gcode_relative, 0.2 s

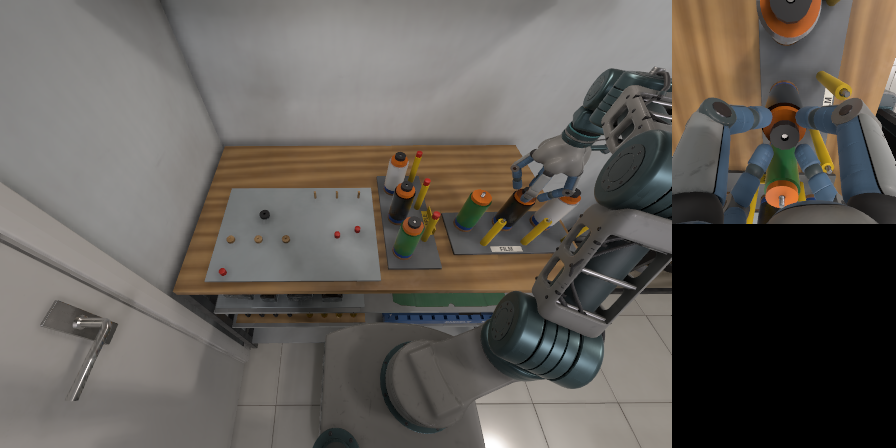R 503 -333 165, 0 0 -100, -77 64 0, 42, tips 0 -31 157, 30 0 157, 0 31 157, -31 0 157. Base. Head 2 55. Camera 12 165 686, 57 2 -82, 3 -100 0

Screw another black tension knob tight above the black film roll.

G91 G1 X-0.3 Y-0.2 Z0.2 A0.0 B0.0 C0.3 S41.0
M100 (thumb) 0.0 1.1 -0.3
M100 (index) -3.1 0.0 -0.2
M100 (middle) 0.0 -2.5 0.0
M100 (ring) 1.3 0.0 0.6
